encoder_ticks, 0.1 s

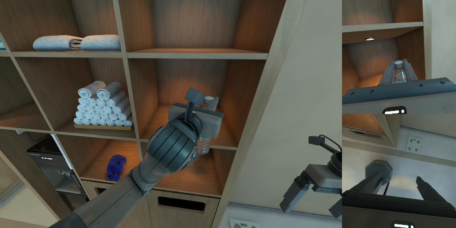R joints -21 114 20 138 -77 72 -125, 383 -385 1204, 0 0 -100, 0 -100 0, 128. L joints 55 -8 -43 140 -8 -103 28, 560 -82 1470, 91 -41 1, -41 -91 -1, 32. Torso joints 886. Base. Head 6 29. Camera 146 5 1638, 87 9 -48, 10 -99 0
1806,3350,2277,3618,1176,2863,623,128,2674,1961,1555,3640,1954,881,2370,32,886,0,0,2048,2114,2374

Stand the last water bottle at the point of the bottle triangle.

1805,3351,2278,3618,1176,2862,624,128,2572,1999,1480,3657,1918,984,2397,23,886,0,0,2048,2113,2374
